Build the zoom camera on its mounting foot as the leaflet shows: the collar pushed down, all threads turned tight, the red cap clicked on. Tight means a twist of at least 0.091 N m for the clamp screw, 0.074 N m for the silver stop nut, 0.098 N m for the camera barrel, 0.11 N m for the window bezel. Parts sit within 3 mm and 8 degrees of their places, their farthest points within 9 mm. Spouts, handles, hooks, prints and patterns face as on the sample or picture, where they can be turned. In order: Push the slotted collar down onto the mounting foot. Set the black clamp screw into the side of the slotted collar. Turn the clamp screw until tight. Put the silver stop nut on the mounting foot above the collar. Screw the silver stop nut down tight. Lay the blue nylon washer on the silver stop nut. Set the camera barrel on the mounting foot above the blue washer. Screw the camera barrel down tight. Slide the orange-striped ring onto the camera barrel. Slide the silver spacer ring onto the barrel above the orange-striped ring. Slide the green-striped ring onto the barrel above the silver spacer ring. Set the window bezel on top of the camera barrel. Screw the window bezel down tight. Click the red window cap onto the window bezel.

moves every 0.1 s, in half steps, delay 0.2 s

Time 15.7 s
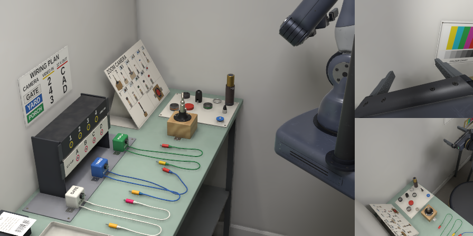C528 R610622643547508588585471457110e613541569

hold
R500504500
R500514500e500514500
R502526502e504530497
R502538500e502540498
R500548500e491542507
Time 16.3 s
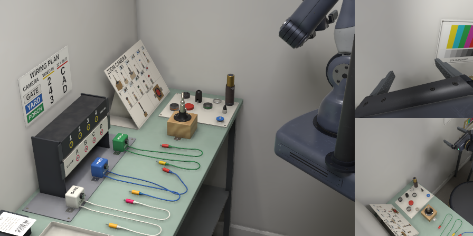C528 R610625643547508588585471457110e613545569

R500552500e487544510
R502548502e491542507
R502544500e498542502
R502540500e502542498
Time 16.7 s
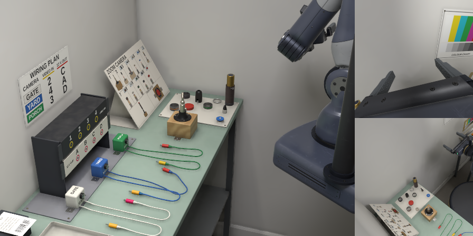C528 R610636643547508588585471457110e610554571

R500538500e502540498
R500540500e502540498
R500542500e500542500
R502540500e502542498
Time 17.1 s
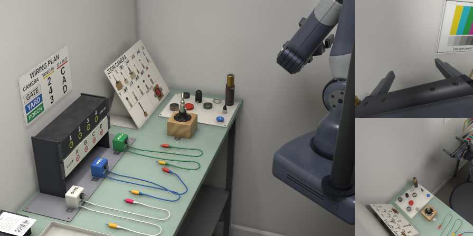C528 R610645643547508588585471457110e610563571

R502540500e502540498
R502540500e502540498
R500536502e507540495
R500526502e520538484
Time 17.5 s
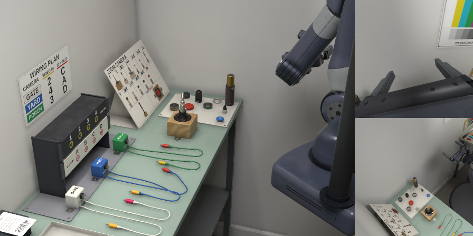C528 R610654643547508588585471457110e611572571

R502512500e516522488
Re504506497
R500500500
hold
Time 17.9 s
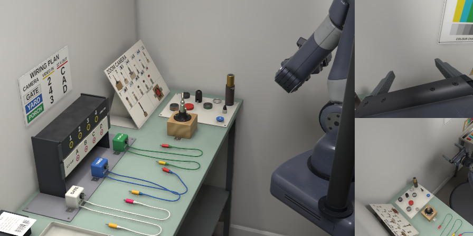C528 R610657643547508588585471457110e613577569

hold
R479508505494490503500
R454514510485480506500
R430520513475468507500
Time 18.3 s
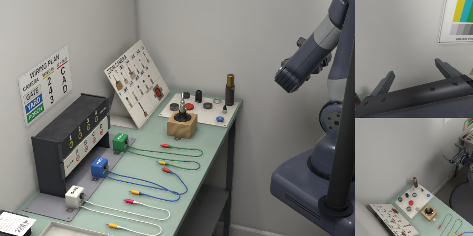C528 R608658643545510589587471460110e614577568

R409528515467458508500
R399530515465454508500
R399530515463454505500
R398530513462452501500
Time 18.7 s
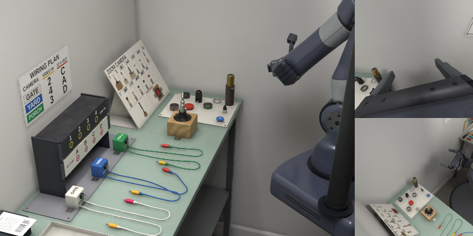C528 R590664646518532593595470492110e621577563

R398530511462452499500
R402530510464454495500
R410526509467456494500
R429518507474464495500
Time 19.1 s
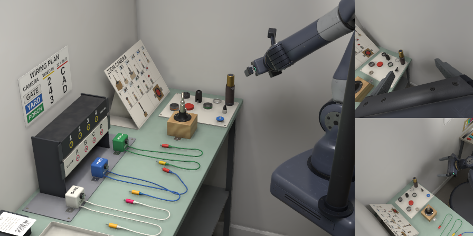C528 R568671649489558581590472532110e621577563

R451512506482474496500
R477506503
R494502501498496500500
hold
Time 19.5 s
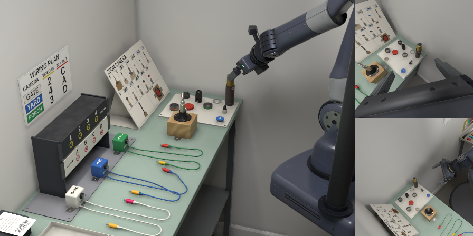C528 R557674650477569568581475553110e616577566

hold
hold
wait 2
R495504507490510513460
R488512517480524528460
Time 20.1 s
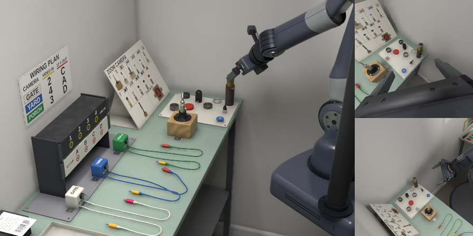C528 R557674650476569568581475553110e616577566

R481520526469538540460
R474524531459550549460
R471526535455560555460
R471528537451566552460
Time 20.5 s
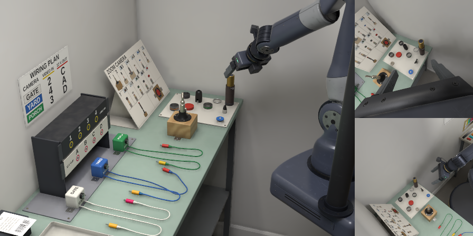C528 R553678655473577559595510530081e611577573

R471528537450570548466
R469528536450572544500
R469528536451574540500
R471528537451576534500
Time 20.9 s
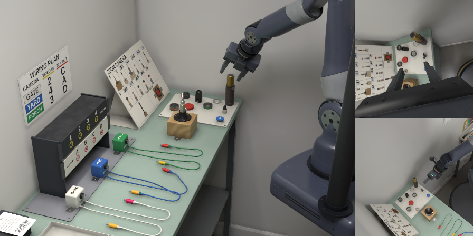C528 R545685663471586541580546461041e602580585

R471528537450578528500
R473528537451580524500
R473528537455584519500
R473528537458586513500
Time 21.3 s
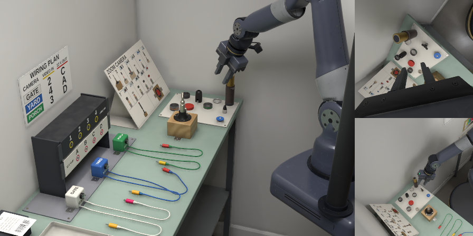C528 R539691671473592527538536415038e594586599

R471528537459588509500
R473526539461590505500
R475526539466592502500
R475528539470594496500
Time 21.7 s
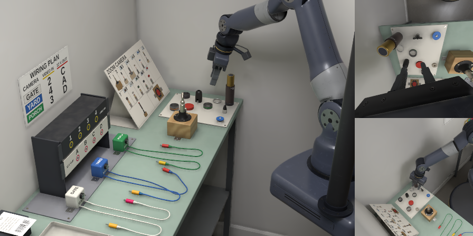C528 R533697679481597513472507404038e585596612

R475528539475594493500
R475526539479594489500
R475526539483592488500
R477530535487584488500
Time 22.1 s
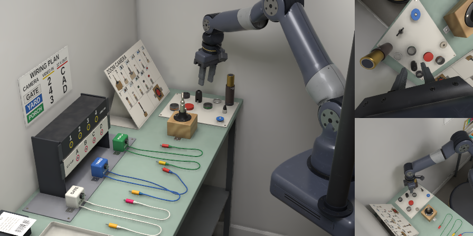C528 R527703688493600503416496446038e576610623

R487534523495556491500
R495534509499524496500
R499522504500508500500
hold
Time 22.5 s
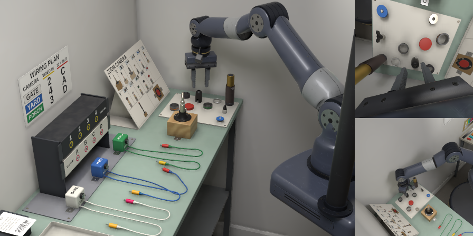C528 R523711693501600498401501486038e570623630

hold
hold
R500498498
hold
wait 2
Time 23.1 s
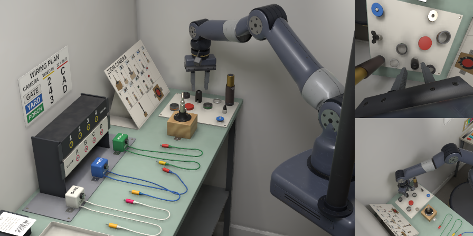C528 R523712694501600499401501487038e570624630

hold
hold
R502496498
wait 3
R502512500
R500524500
R500534498
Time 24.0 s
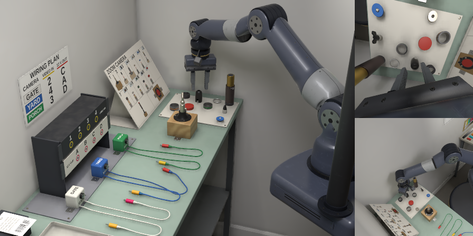C528 R523712693501600499401501487038e570624630

R498536498
R498530500
R500522500
hold
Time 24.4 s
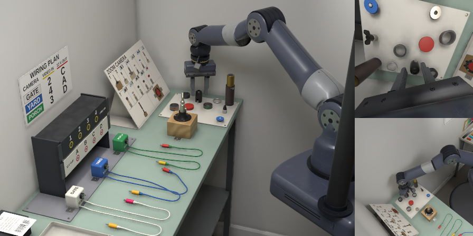C528 R523719693501600499401501487038e569628632

hold
hold
R500498500500500500481
hold
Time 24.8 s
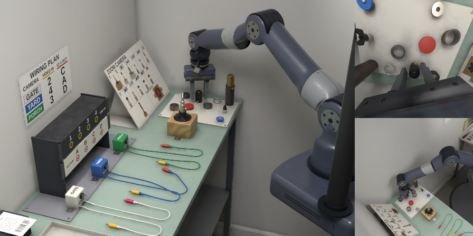C528 R523722693501600499401501487038e568628632

R502500498
hold
hold
R502500498500500500492
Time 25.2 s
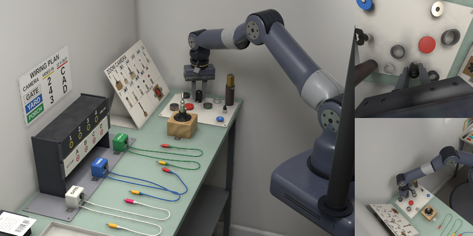C528 R523722693501600499401501487026e568628632

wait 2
R500480498500498500500
R499460492500494500500
R493444473500476500500
R488440452500458500500
R483442439500446500500
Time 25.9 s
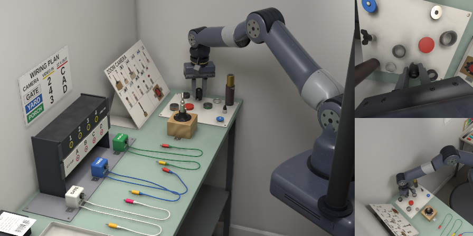C528 R522716692501600499402501482026e569623629

R480448433500440500500
R481452431500438500500
R481452431500438500500
R481452429500436500500
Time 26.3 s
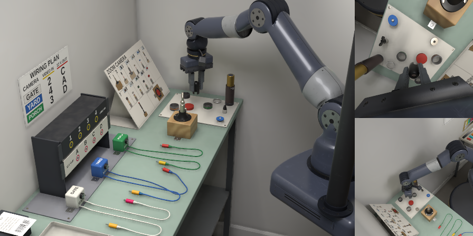C528 R518705679501600499417501444026e569611619

R483454431498438500500
R483454431498438500500
R481452431500438500500
R481452429500436500500
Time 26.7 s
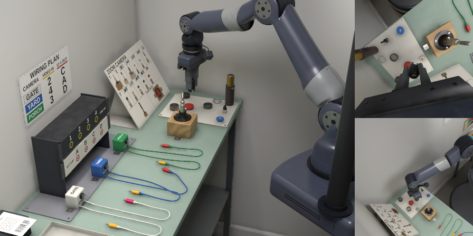C528 R514694664501600499453500412026e571602609

R483454431500438500500
R483456431500440500500
R482460435500442500500
R489488456498458500500
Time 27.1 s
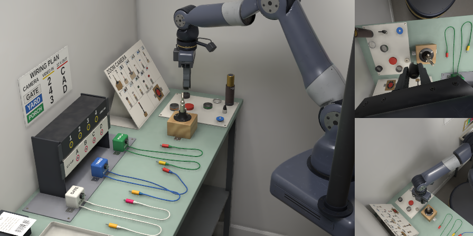C528 R510684648501600500499500400026e572596599

R495514477498478500500
R499516492500492500500
hold
R502498498
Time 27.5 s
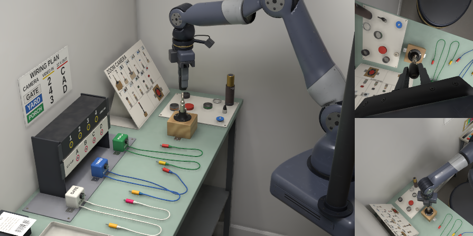C528 R507683640502600499526498403026e572595596

hold
R502498500
hold
hold
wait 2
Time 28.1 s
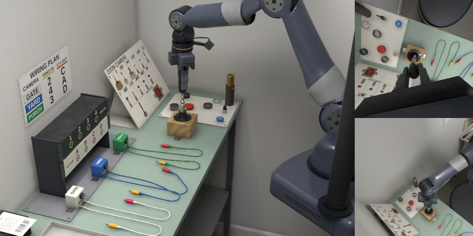C528 R507684640502600499526499403026e572595596

R502500498
R502502498
R502502498
R502502500
R502504500
R502506500
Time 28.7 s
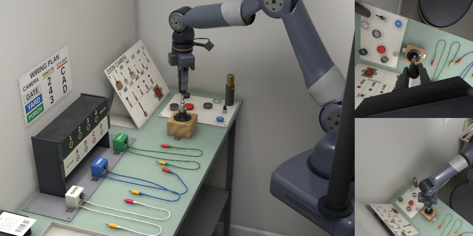C528 R507685640502600499526499403026e572595596

R502508498
R504510499
R504510501
R502510500
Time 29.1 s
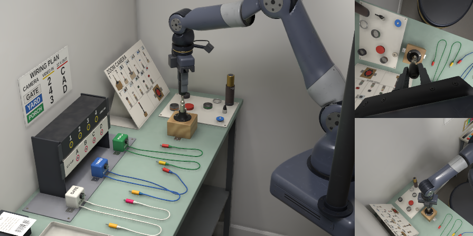C528 R507687640502600499526499403026e571595597

R502508500
R502508498
R502510500
R502510500
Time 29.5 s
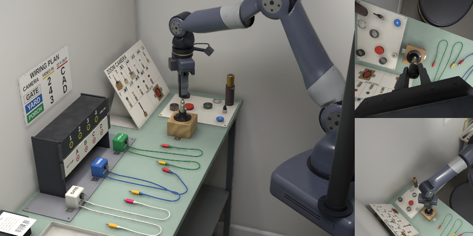C528 R507689640502600499526499403026e571596597

R502508500
R502508498
R502510498
R502510500
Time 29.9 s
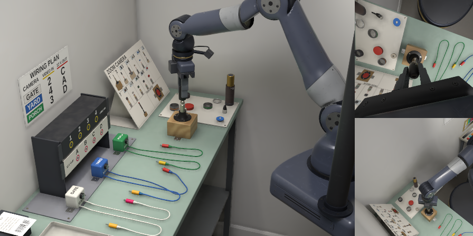C528 R507692640502600499526499403026e570597598

R502508500
R502508500
R502510500
R502512500
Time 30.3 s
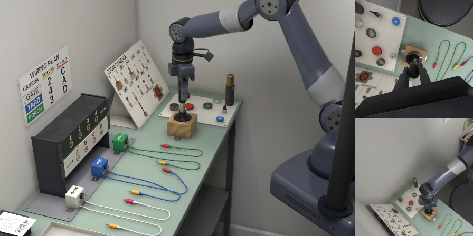C528 R507694640502600499526499403026e569597598

R502514500
R504514501
R504514499
R504516499
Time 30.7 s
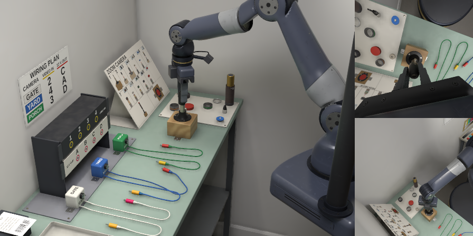C528 R507696640501600499526499403026e569598598

R504518501
R504522501
R504528501
R504532501
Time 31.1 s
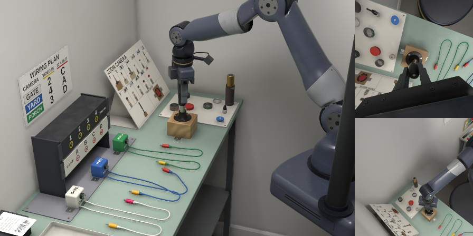C528 R507696640501600499526499403026e569598599

R502530500
R504518501
R504516501
R504520501
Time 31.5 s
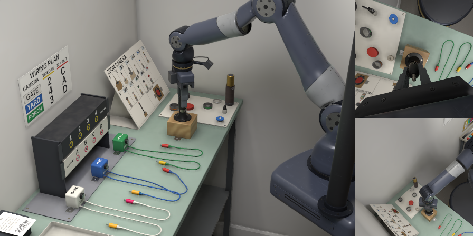C528 R507700640501600499526499403026e567599599

R502524500
R502518500
R502516500
R502518500
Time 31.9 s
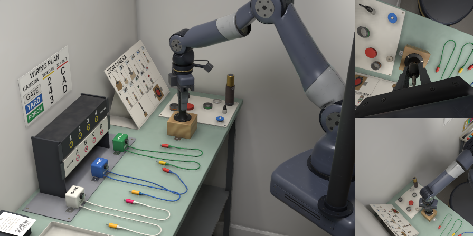C528 R507703640501600499526499403026e567600600

R502522500
R502524500
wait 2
R502518500
R502512500
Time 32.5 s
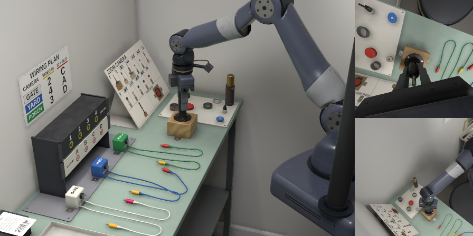C528 R507703640501600499526499403026e566600600

R502506502
R502502502500500500515
hold
hold
hold
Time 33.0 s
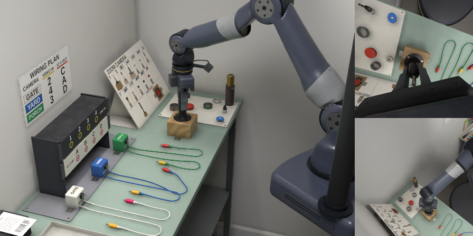C528 R507703640501600499526499403032e566600600

hold
hold
R502478498
R504458501500504500503
R516446504501520504500
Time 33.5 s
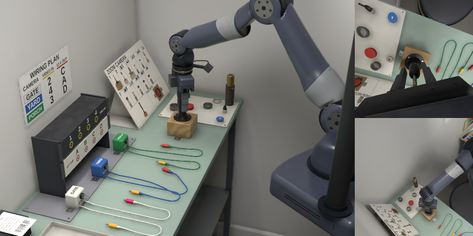C528 R507702640501600499526499403041e567600600

R531448508503542508500
R547470512502566514500
R559498515499584520500
R562512516495592522500
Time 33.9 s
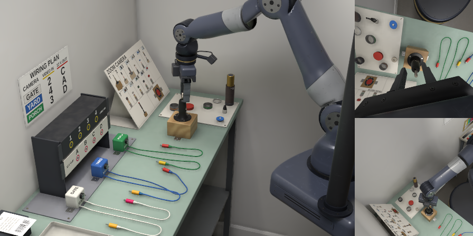C528 R511692641497600501504501400041e575593597

R562512516493592523500
R560512518491592523500
R560512518487592525500
R554512519483588526500
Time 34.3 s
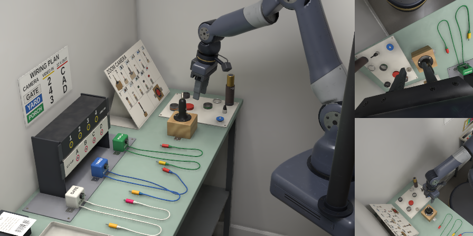C528 R524695645482598505439493421044e587587595

R552512523480590528500
R545512524478588527500
R541512523474586527500
R537510525472586529500
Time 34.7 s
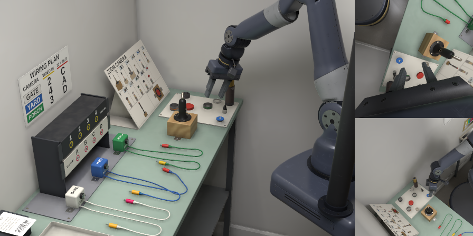C528 R536698649468594509407471479044e594585595

R531510528470584530500
R526510530466582532500
R522512531463580534500
R518512533461578535500
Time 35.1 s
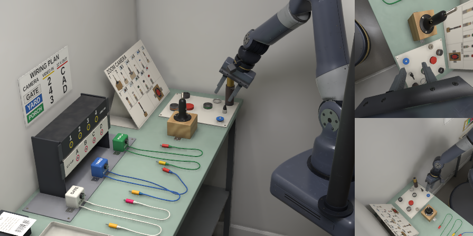C528 R543700655456589514424455546044e598585599

R516510532457576535500
R514508532455574535500
R512510534455572537500
R512512532453566536500
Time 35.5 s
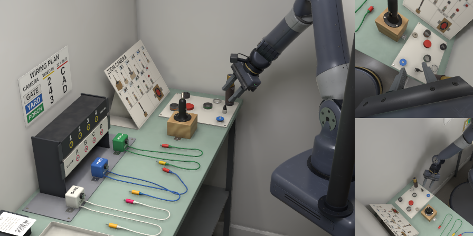C528 R546702662443580517478464591044e600588606

R510516530456558533500
R501524522471538523500
R492528513487518510500
R493518505
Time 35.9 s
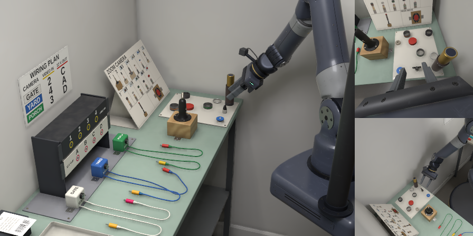C528 R548706669434572521528498596044e601593615

R498506500
hold
hold
hold
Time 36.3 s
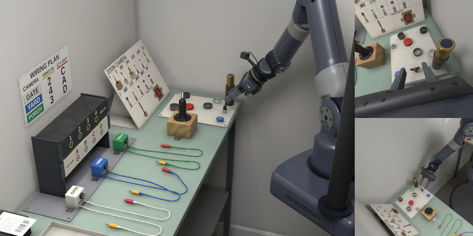C528 R547709670433571522532502595044e600595617

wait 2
R496510499
R492522501
R488530502
R485532504
R490528503
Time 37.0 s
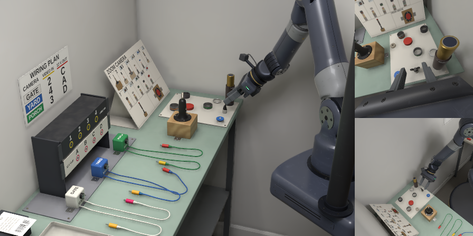C528 R545713671433571522532502595044e598597620

R494518501
R496508499
hold
hold
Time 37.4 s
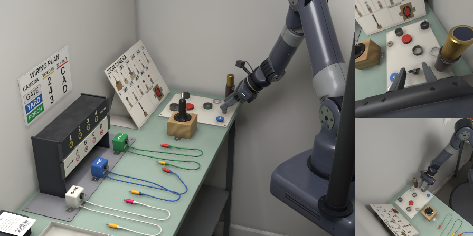C528 R543718671433571522532502595044e596600623

hold
R502500500500500500482
hold
hold
hold
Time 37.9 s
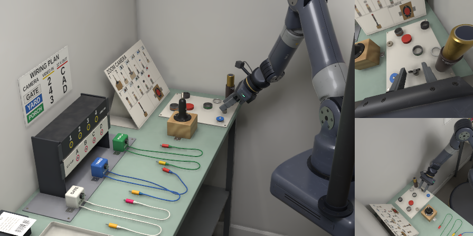C528 R543718671433571522532502595031e596601623

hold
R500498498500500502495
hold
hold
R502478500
